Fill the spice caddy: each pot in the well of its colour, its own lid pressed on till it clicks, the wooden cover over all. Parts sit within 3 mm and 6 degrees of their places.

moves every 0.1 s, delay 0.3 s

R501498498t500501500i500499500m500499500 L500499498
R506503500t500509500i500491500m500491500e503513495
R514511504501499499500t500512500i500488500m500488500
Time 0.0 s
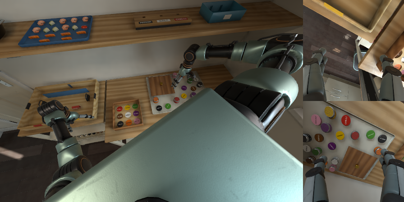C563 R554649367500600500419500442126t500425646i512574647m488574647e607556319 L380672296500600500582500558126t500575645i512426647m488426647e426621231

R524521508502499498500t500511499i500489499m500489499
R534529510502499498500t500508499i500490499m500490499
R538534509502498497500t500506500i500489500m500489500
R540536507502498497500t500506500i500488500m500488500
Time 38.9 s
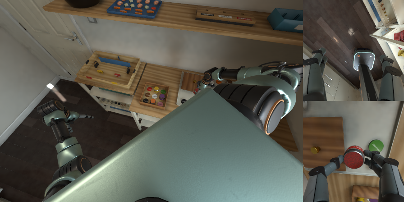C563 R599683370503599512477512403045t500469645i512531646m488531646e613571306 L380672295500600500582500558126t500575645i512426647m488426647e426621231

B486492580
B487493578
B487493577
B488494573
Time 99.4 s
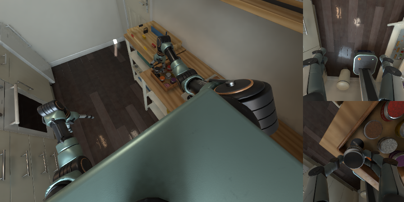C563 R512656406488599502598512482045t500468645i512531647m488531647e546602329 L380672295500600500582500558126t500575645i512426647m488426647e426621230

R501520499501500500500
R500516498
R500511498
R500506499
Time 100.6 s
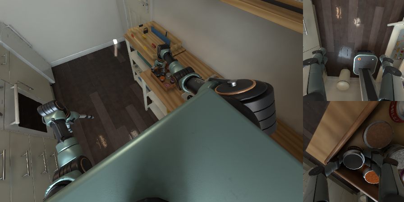C563 R513671408489599502598512482045t500468646i512530646m488530646e541600331 L380672296500600500582500558126t500575645i512426647m488426647e426621231

R501497497
R500499497
R500500498
hold
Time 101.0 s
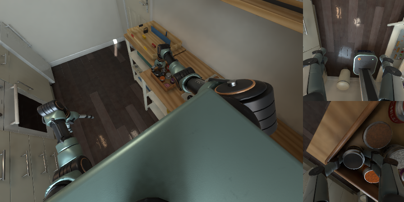C563 R514670408489599502598511482045t500468646i512530646m488530646e542600330 L380672295500600500582500558126t500575645i512426647m488426647e426621230

hold
hold
R500498498
Rt500508499i500495499m500494499
Rt500503500i500498500m500498500
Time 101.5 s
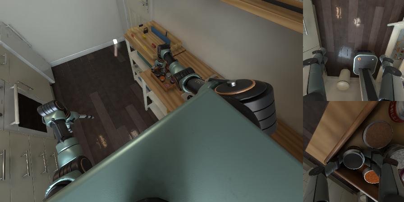C563 R514671408489599502598512482045t500468646i512530646m488530646e542601330 L380672295500600500582500558126t500575645i512426647m488426647e426621230

R500497498t500499500i500501500m500501500
Rt500498500i500502500m500502500
Rt500497500i500503500m500503500
R501497498t500497500i500503500m500503500
R500496498i500502500
R500492498
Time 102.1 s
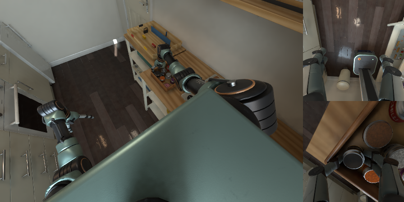C563 R513670408489599502598512482049t500466646i512531646m488532647e542601330 L380672295500600500582500558126t500575645i512426647m488426647e426621230

R500487498t500500499i500501500
R501478499
R500472499
R500474499
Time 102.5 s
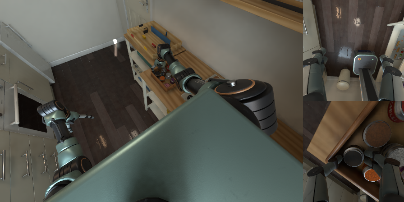C563 R513669408489599502598512482053t500463646i512534646m488534647e543601330 L380672295500600500582500558126t500575645i512426647m488426647e426621230

R500481500
R500490500500500501500
hold
hold
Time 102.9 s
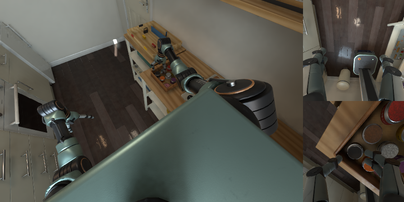C563 R513659408489599503598512482054t500464645i512534646m488534647e545601330 L380672295500600500582500558126t500575645i512426647m488426647e426621230

hold
B499499497
B496495486
B492489471
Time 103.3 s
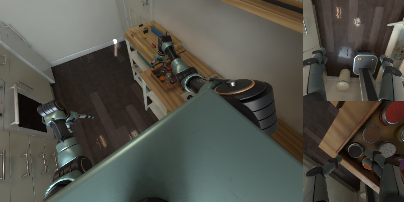C563 R513657408488599502598512482054t500464645i512534646m488534647e545600331 L380672295500600500582500558126t500575645i512426647m488426647e426621230

B488484457
B484480446
B481477437
B479475430
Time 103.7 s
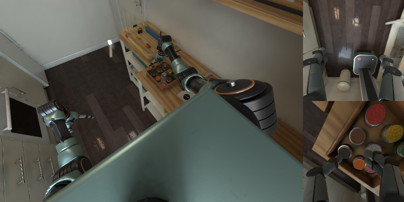C563 R514657408489599503598512482054t500464645i512534646m488534647e545600331 L381672295500600500582500558126t500575645i512426647m488426647e427621229

B479475429
B479475429
B481478435
B484481444
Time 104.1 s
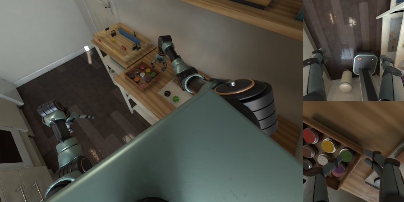C563 R514657408488599502598512482054t500464645i512534646m488534647e540600331 L380671295500600500582500558126t500575645i512426647m488426647e424621227

B487484454
B492489469
R498498498 B496494483
hold
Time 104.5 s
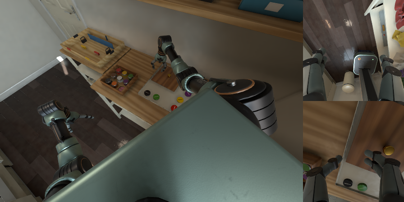C563 R513657408488599502597513482054t500464645i512534646m488534647e541600331 L380671295500600500582501558126t500575645i512426647m488426647e424621229

hold
hold
hold
hold
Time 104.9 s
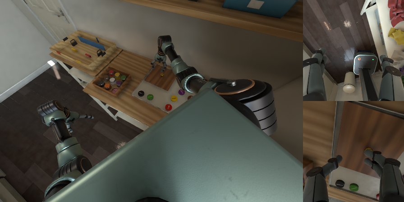C563 R513657408488599502598513482054t500464645i512534646m488534647e545600330 L380672295500600500582500558126t500575645i512426647m488426647e426621230

R514499498500503500500
R526500497500505500500 L500499499
R539501496500508500500
R548502496500510500500
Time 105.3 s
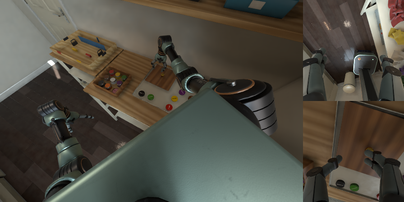C563 R514657408488599502597512481054t500464645i512534646m488534647e545600331 L380672295500600500582500558126t500575645i512426647m488426647e426621230

R553502496500511500500
R554502496500511500500
R553502496500511500500
R553502496500511500500
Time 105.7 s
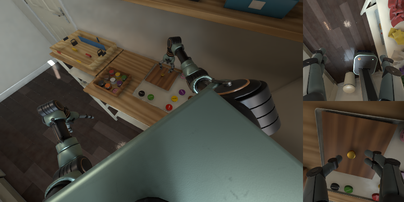C563 R532658407489599504594512469054t500464645i512534646m488534647e558602328 L380672295500600500582500558126t500575645i512426647m488426647e426621230

R552501496500511500500
R550501496500510500500
R542501496500508500500
R533501496500507500500
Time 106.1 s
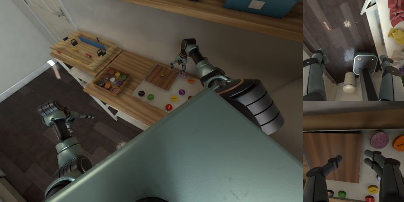C563 R555660406489599506588512454054t500464645i512534646m488534647e575599325 L380672295500600500582500558126t500575645i512426647m488426647e426621231

R517500497
hold
hold
hold
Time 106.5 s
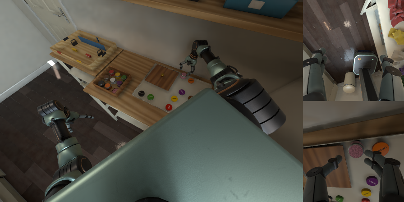C563 R572661405490599507582512443054t500464645i512534646m488534647e585594323 L380671295500600500582500558126t500575645i512426647m488426647e426621231

hold
R499508499501500500500t500497500i500504500m500504500
R497517499
R498520499t500497500
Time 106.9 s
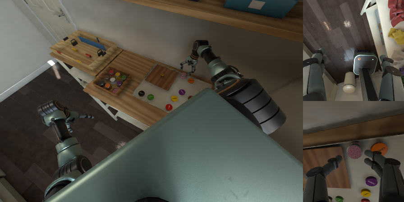C563 R572661405490599507582512443054t500464645i512534646m488534647e586593322 L380672295500600500582500558126t500575645i512426647m488426647e426621231

R499518499
R500513499m500501500
R499508498
hold
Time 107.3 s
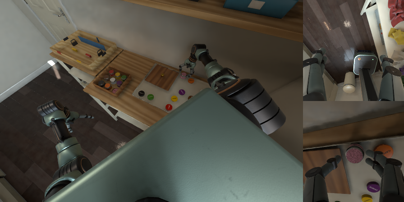C563 R572668406490599507582512443060t500461645i512538646m488538647e583596323 L380672295500600500582500558126t500575645i512426647m488426647e426621231

hold
hold
R501499499t500508500i500492500m500492500
R501500499t500512500i500488500m500488500
